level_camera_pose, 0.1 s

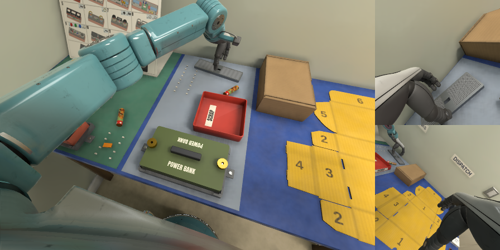R 494 157 -18, 0 100 0, 31 1 95, 96, tips 15 -12 123, 21 106 124, 4 106 125. L 127 378 544, 3 100 -2, -47 -1 -88, 59, tips 15 -10 124, 24 -84 125, 6 -84 125. Base. Head 18 57. Camera 425, 0 84 54, 100 0 0
R623539246500600500531501595096t500500500i500500500m500500500 L532595386503600498453499412059t500500500i500500500m500500500 B500500500 E500500

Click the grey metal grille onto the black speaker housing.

L532596386503600498453499412059
